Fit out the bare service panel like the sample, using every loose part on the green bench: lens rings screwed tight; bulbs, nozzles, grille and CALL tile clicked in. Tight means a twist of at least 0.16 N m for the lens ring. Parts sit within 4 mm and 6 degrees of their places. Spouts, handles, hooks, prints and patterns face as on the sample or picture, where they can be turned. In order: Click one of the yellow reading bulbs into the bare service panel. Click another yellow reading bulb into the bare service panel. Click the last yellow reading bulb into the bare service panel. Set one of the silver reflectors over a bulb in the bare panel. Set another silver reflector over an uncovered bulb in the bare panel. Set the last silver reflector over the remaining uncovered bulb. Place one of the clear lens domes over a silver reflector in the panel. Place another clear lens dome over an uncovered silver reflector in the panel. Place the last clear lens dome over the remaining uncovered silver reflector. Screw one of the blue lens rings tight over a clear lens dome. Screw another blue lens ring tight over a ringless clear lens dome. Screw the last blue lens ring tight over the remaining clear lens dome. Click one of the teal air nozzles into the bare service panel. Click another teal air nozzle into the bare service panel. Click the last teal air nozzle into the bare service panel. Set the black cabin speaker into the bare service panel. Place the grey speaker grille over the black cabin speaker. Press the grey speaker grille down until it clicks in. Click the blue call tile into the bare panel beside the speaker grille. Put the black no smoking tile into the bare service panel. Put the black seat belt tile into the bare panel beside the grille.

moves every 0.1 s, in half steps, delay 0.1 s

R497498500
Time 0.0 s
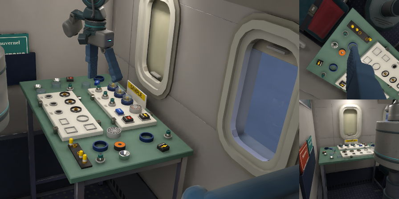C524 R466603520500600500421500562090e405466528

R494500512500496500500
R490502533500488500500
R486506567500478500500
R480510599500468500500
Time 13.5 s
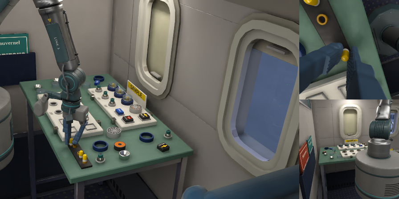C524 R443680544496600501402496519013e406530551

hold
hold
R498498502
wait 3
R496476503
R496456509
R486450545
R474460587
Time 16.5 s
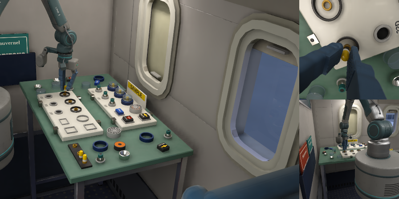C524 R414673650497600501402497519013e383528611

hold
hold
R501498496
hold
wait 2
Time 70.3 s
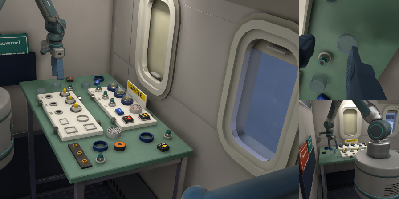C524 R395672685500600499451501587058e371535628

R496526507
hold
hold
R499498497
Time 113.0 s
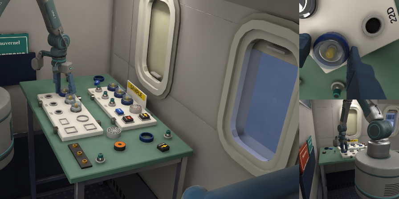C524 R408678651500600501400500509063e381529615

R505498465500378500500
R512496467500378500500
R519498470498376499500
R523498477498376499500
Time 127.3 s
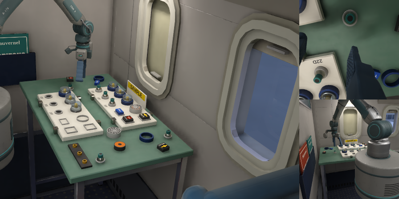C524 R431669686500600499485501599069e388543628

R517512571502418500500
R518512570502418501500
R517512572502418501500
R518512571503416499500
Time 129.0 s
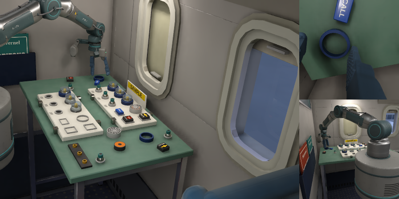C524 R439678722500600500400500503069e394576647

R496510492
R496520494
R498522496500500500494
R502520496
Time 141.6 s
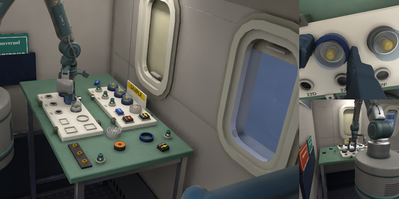C524 R426678624500600500505500400057e393528600

hold
hold
hold
R492498500500526500500
R484498501500558500500
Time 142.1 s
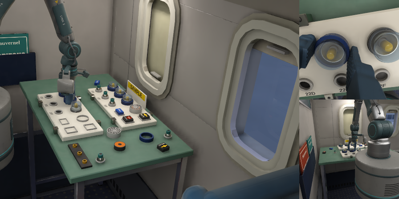C524 R426678624500600500500500400057e393528600

R478498506500590500500
R473498510500610500500
R474498516500622500500
R477498521501626502500
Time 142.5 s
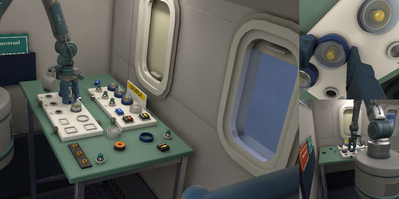C524 R421678625501600499434500425057e390527602

R484498527501626502500
R489498529502626501500
R497498531502626501500
R504498531504626501500
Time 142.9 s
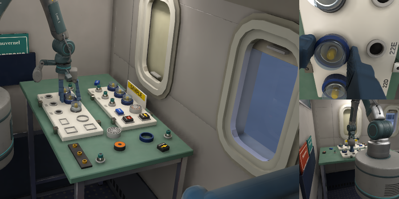C524 R418678631500600498400500502057e389528605

R510498530504626500500
R517498527504626499500
R522498523504626498500
R528498519503626498500
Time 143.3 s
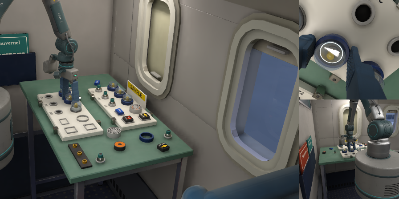C524 R421678636499600499437500578057e390529607

R532498511501626498500
R533498505499626497500
R534498496499626496500
R532498491498626496500
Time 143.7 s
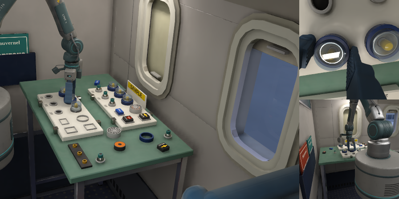C524 R426678638499600500519500598057e392531607

R529498484498626498500
R525498478499626498500
R520498473499626498500
R514498469496622499500
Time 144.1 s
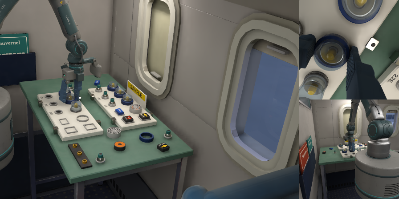C524 R432678635499600501588500548057e395531605

R508498473496602500500
R502498478496578499500
R500498486498544500500
hold
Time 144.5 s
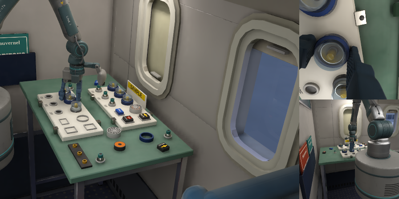C524 R433678631500600500600500493057e396531603

hold
R500498496500500500500
hold
hold
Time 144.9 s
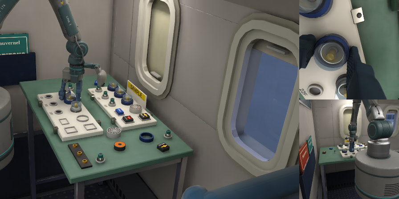C524 R433678631500600500600500492057e396531603

R500498498
hold
hold
hold
R500498498500500500500
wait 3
R500498498500500500510
R500498498500500500507
hold
hold
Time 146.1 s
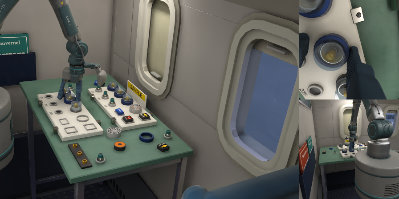C524 R433679631500600500600500491064e396531603

R498498500500494500500
R501496506500470500500
R503496514500442500500
R498498522500410500500
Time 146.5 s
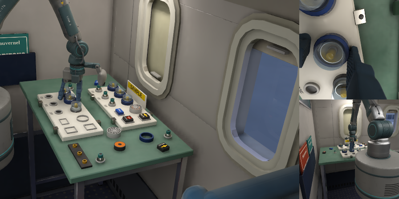C524 R433678632500600500599500511064e396531604

R489498525500390500500
R480498526500378500500
R477496522502376501500
R473498517502376501500
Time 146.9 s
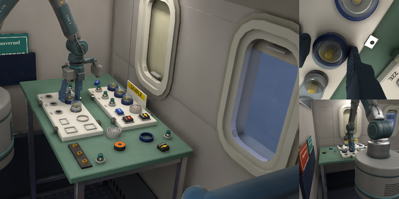C524 R430678637500600500561500579064e394531607

R470498510501378502500
R467498505501378502500
R465498498502378500500
R468498491502376500500
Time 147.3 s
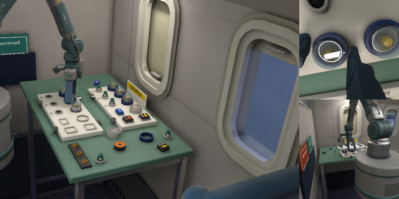C524 R424678639500600500481500598064e391530608

R469498484500376500500
R475496478499378502500
R478496472499378502500
R485498468501378501500
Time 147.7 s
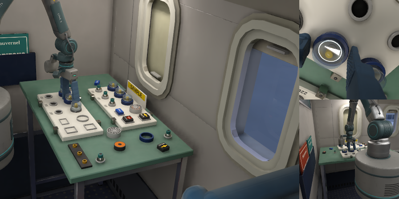C524 R419678635500600500414500551064e389528607

R490498467501376502500
R498498467500376500500
R505498467500376500500
R512498469500376500500
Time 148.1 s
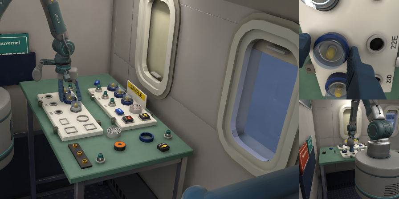C524 R418678629500600500405500468064e389527604

R519498470500376500500
R523496477500378500500
R524498481500382500500
R524498489499400498500
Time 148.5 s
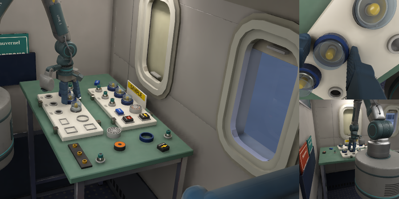C524 R423678624499600500461500408064e392527600

R518498492499422498496
R513498501500446498500
R506498503500466500490
R502498504500484500500
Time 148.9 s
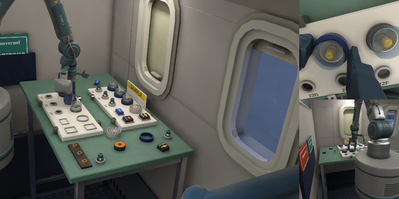C524 R426678624500600500503500400057e393528600

hold
hold
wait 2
R492498502500526500500
R484498501500556500500
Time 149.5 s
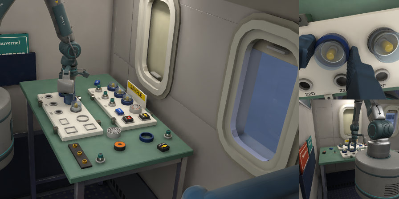C524 R426678624500600500504500400057e393528600

R478498506500592498500
R473498511500612500500
R474498518500624500500
R477498524501626502500
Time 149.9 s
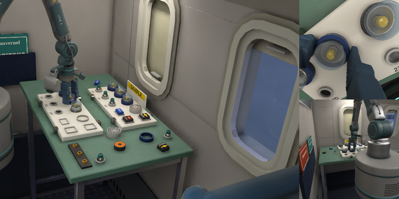C524 R422678625501600499443500418057e391527602

R482498528501628502500
R489498532504628501500
R497498531504626500500
R504498531504626501500
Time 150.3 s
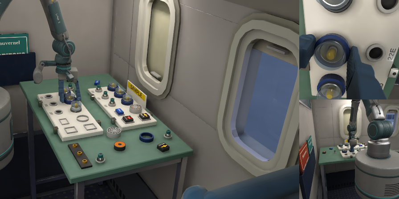C524 R418678630500600499400500491057e389528605

R510498530502628500500
R517498529502628498500
R523498525501628497500
R528498519502626496500
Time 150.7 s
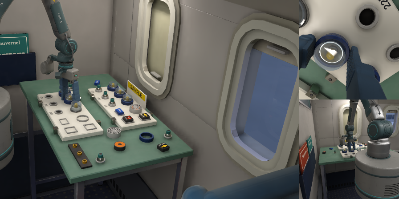C524 R420679636499600499429500570057e390529608

R531498513501626496500
R533498505500626496500
R533498498499628496500
R532498491498628496500
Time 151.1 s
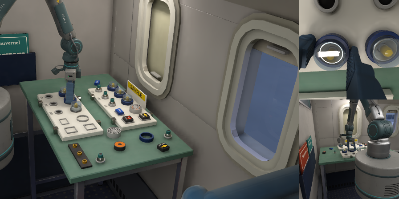C524 R426679638499600500508500600057e393531607

R530498484498628498500
R526498478497626499500
R520498473497626500500
R513498471496624499500
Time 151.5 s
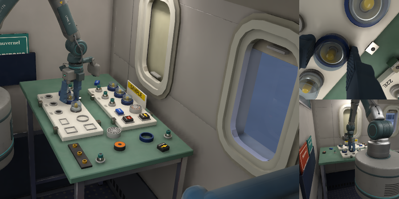C524 R431679635499600501581500558057e395531605

R507498472496606500500
R503498478497580501500
R500498488498546500500
hold
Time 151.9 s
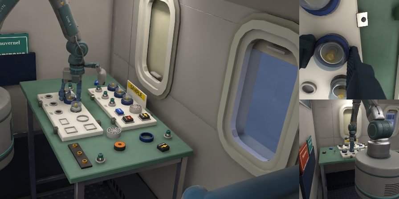C524 R433679631500600501600500495057e396531603

hold
hold
R500498498500500500510
R500498498500500500506
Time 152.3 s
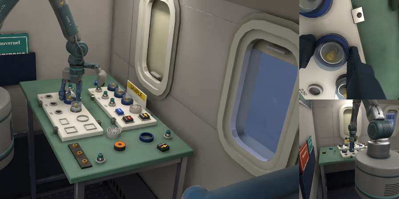C524 R433679631500600500600500492057e396531603

hold
hold
R500498502500486500500
R503498510500462500500
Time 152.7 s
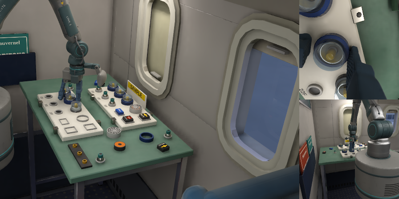C524 R433679631500600500600500493063e396531603

R501498518500430500500
R495498524500400500500
R485498526502382500500
R478498526502378501500
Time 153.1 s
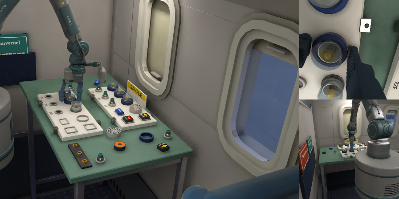C524 R433679635500600500590500544063e395532606

R475498520502378501500
R470498516500376500500
R469498508500376500500
R466496500501378502500
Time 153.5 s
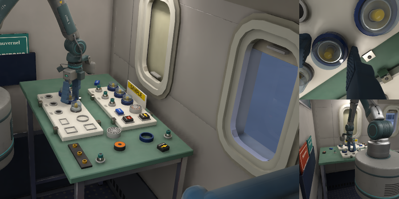C524 R428679639500600500525500597063e392531608

R467496493500378502500
R469496488502378500500
R470498481500376500500
R475498475500376500500
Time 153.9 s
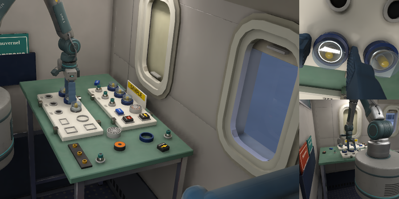C524 R421679638501600500444500583063e389529608

R481498473499376502500
R487498470501378502500
R494498468501378502500
R500498463500378500500
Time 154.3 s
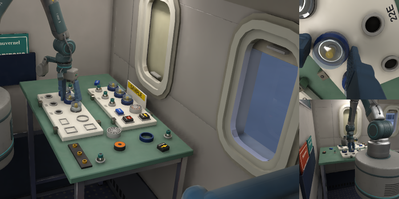C524 R418679632500600501401500512063e389528605

R508498466500376500500
R514498470500376500500
R520496474500376500500
R524498478498376499500
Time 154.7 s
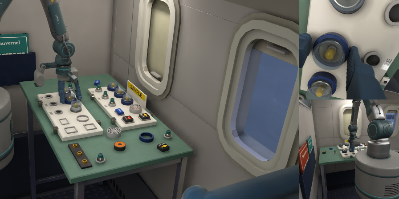C524 R420679626500600501426500433063e391527602

R525498483499388499500
R523498492500408500500
R516498497500434500497
R511498502500454498500
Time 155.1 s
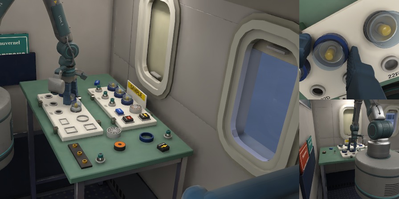C524 R425679623499600500488500401063e393528600

R504498504500472498500
R502498502500488500491
R500498502
hold
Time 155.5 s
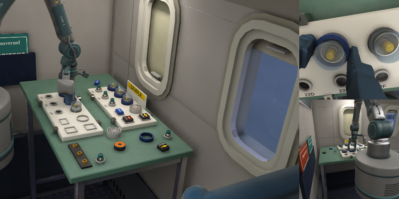C524 R426679624500600500506500400057e394528600

hold
hold
R494498502500528498500
R486498503500556498500
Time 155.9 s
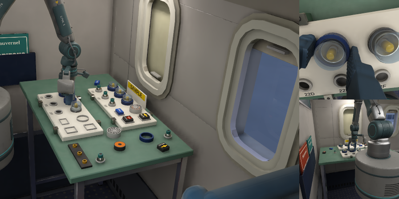C524 R426679624500600500500500400057e393528601

R480498506500590500500
R475498511500610500500
R476498517500622500500
R480498522503624501500
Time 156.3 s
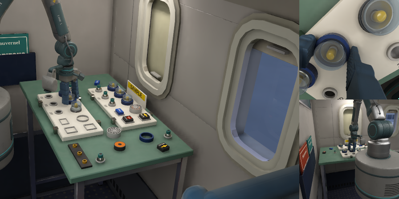C524 R421679625501600499436500423057e391527602

R485498525504624502500
R489498530503624500500
R496498530503624499500
R502498532502624499500
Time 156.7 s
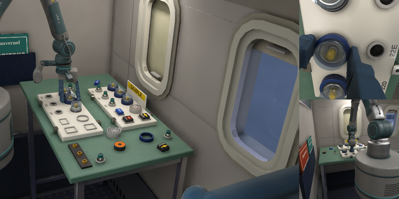C524 R418679631500600498400500496057e389528605

R509498530504624498500
R515498528504624497500
R521498524503624497500
R525498519501626497500
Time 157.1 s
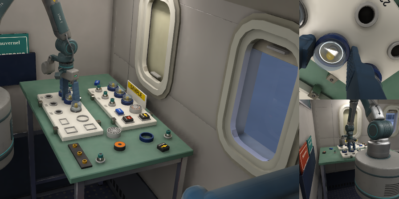C524 R420679636499600499431500573057e390529608

R530498512500624497500
R531498507499624497500
R532498500499624496500
R531498494499624496500
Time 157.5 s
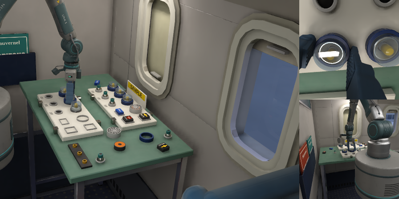C524 R426679638499600501510500600057e393531608

R529498487498624498500
R526498481497620499500
R520498482497602499500
R512498484497580500500
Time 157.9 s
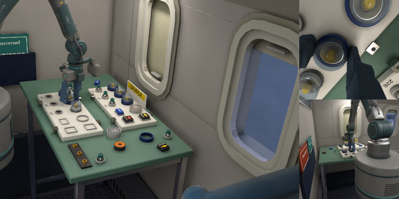C524 R431679636500600501578500562057e395532606

R508498486497558500500
R505498489497546501500
R503498490497538501500
R501498492500532500500
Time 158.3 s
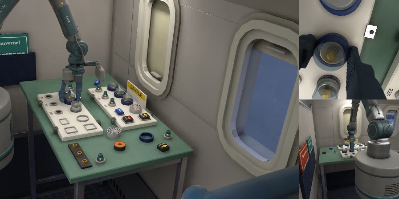C524 R432679633500600500594500533057e396532605

R502498494500520500500
hold
hold
hold
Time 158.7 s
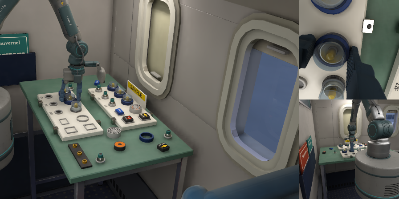C524 R432679633500600500597500526057e396531604

R500498500500504500510
R500498500500504500508
hold
hold
hold
